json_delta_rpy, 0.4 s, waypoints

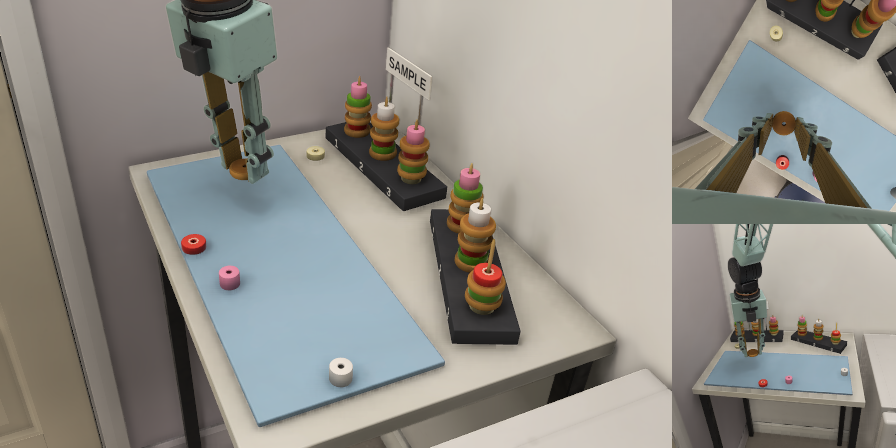R 597 -638 107, 6 -11 -99, -92 -40 -2, 45. Camera -300 -356 659, 73 -36 -58, -42 -91 2

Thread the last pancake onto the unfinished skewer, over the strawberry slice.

{"arm": {"position": {"x": -85.9, "y": -49.7, "z": 18.1}, "rotation": {"roll": 0.1, "pitch": 0.9, "yaw": -6.3}}}
